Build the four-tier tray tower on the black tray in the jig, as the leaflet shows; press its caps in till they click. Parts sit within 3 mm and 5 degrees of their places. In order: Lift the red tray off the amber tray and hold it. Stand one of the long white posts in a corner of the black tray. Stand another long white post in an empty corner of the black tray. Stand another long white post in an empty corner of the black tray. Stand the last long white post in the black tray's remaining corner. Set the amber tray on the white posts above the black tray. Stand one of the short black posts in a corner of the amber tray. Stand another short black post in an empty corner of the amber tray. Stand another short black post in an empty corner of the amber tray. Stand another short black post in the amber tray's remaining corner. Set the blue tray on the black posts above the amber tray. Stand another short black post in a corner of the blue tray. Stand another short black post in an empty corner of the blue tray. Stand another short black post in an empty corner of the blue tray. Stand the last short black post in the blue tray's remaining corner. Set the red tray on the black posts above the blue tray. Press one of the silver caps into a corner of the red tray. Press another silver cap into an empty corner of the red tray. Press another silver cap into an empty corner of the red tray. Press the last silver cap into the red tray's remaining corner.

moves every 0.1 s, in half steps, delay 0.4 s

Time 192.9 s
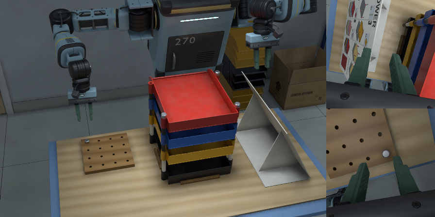C537 R421778584503597475401500487037e392704667 L594706582508597476403502477030e644671647

hold
R502500500
hold
R500502500
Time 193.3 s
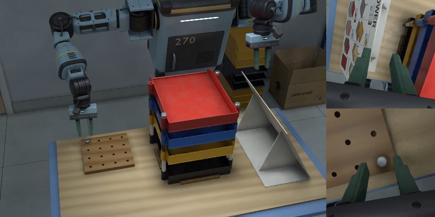C537 R420793584503597475401500486037e393705663 L594706582508597476403502477030e644671647

R502516500
R502532500
R500534500
R500526498
R500514500
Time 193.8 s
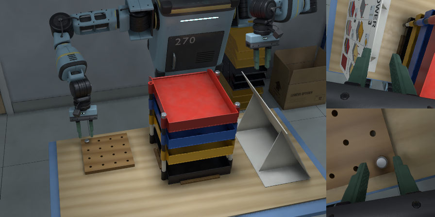C537 R420795584503597474401500487037e393705663 L594706582508597476403502477030e644671647

hold
hold
R500500500500500500463
hold
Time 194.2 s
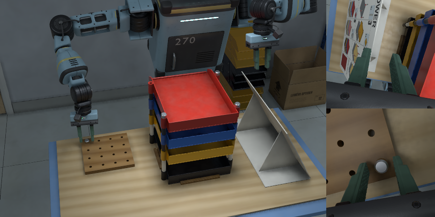C537 R420801584503597474401500486037e394706659 L594706582508597476403502477030e644671647

hold
hold
R500498500
R502482500
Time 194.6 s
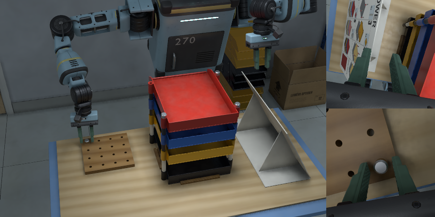C537 R420802584503597474401500487027e394706659 L594706582508597476403502477030e644671647

R506464499
R524442502
R545424504
R559416504500496500500
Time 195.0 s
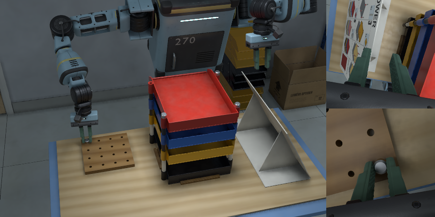C537 R420801584503597475401500486019e394706659 L594706582508597476403502477030e644671647

R565418504502494500500
R567420503502494500500
R569422505
R571422505500496500500
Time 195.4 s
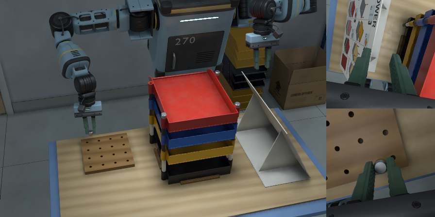C537 R429785585504597474401500485019e393704663 L594706582508597476403502477030e644671647

R571422505500496500500
R569422503500496500500
R569422503500496500500
R571422505502494500500
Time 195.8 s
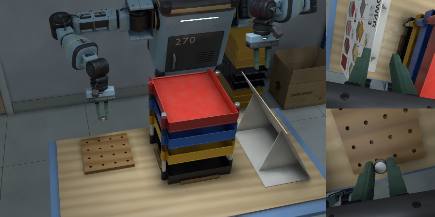C537 R444767586504597475402500482019e394704660 L594706582508597476403502477030e644671647

R571424505
R571424503500496500500e528478437
R571422503500496500500
R571422503500496500500
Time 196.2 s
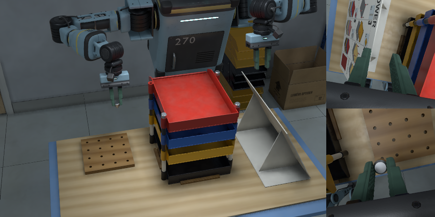C537 R459750587505597475402500479019e397703650 L594706582508597476403503477030e644671647

R573426505500494498500
R571434505500494498500
R567448503500496500500
R548476501
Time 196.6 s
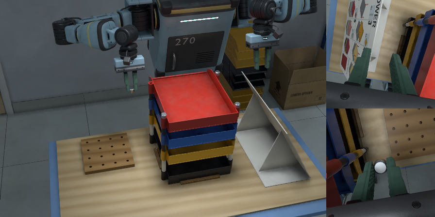C537 R473734587506597475403500477019e402699639 L594706582508597476403503477030e644671647

R526502501
R508510501
hold
hold
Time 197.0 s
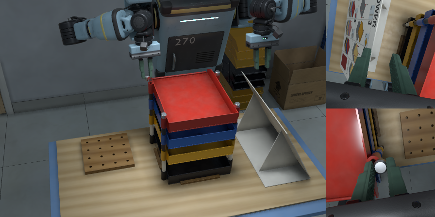C537 R488721588507597475404500473019e413693626 L594706582508597476403503477030e644671647

hold
R502508500
R502514500
R500518500
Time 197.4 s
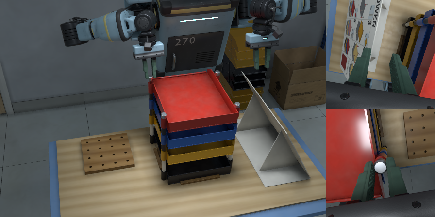C537 R490723589507597475404500473019e415692623 L594706582508597476403502477030e644671647

R500518500
R500518500
R500518500
R500518500
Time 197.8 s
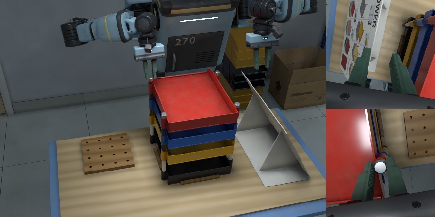C537 R490725589507597475404500473019e415693623 L594706582508597476403502477030e644671647

R500520500
R500514498e498498502
R500506498
R502500498
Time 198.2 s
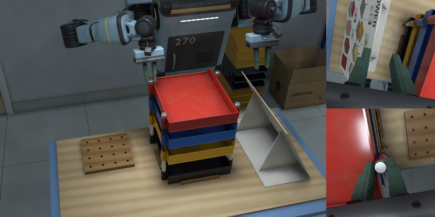C537 R490728589507596474404500473019e414694624 L594706582508597476403502477030e644671647

R502494498
R500492500
hold
hold
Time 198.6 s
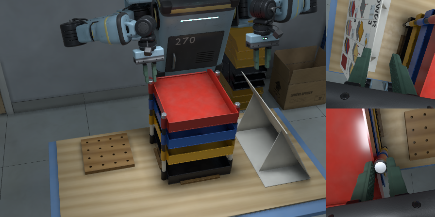C537 R490728589507596475404500473019e414693624 L594707582508597476403502477030e644671647

hold
R500502500
R500506500
R500508500
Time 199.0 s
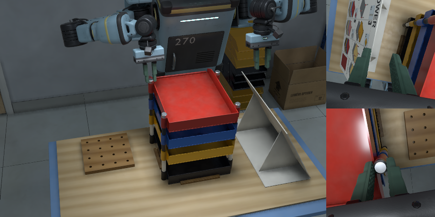C537 R490727588507597475404500473019e414693624 L594706582508597476403502477030e644671647

R500504500500500500518
hold
hold
hold
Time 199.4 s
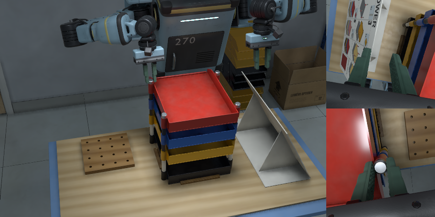C537 R490728589507597475404500473019e414694624 L594706582508597476403502477030e644671647

R500498500
R502480500
R504456500
R506428501
R506410501502500500500
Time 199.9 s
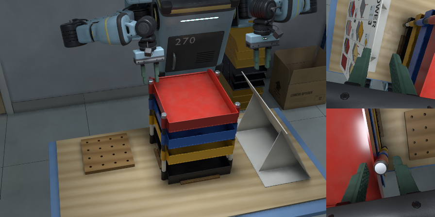C537 R490728588507597475404500473037e414694624 L594706582508597476403502477030e644671647

R506424501
R504452500e514474495
R502478500e504486500
R500494500e502496500
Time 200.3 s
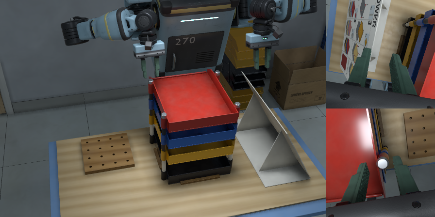C537 R491719588507597475404500473037e416690622 L594706582508597476403502477030e644671647

Re500500500
hold
hold
hold
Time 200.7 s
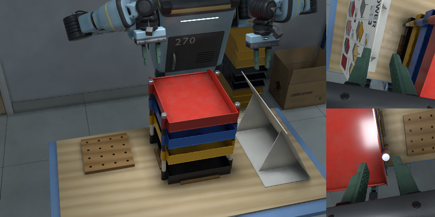C537 R492707589507597476404501473037e419685621 L594706582508597476403502477030e644671647

hold
R500500500
hold
hold
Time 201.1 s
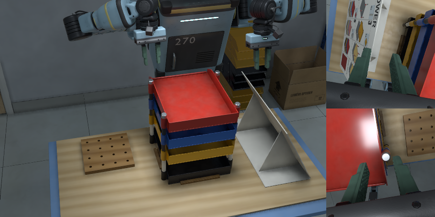C537 R492707589507597476404501473037e419685621 L594706582508597476403502477030e644671647

hold
hold
hold
hold
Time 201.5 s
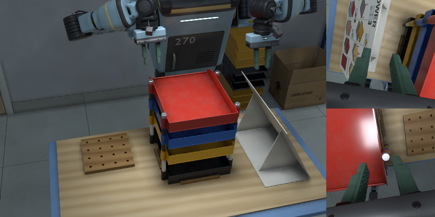C537 R492707589507597476404501473037e419685621 L594706582508597476403502477030e644671647

hold
hold
hold
hold
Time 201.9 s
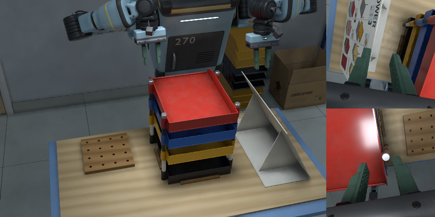C537 R492707589507597476404501473037e419685621 L594706582508597476403502477030e644671647

done
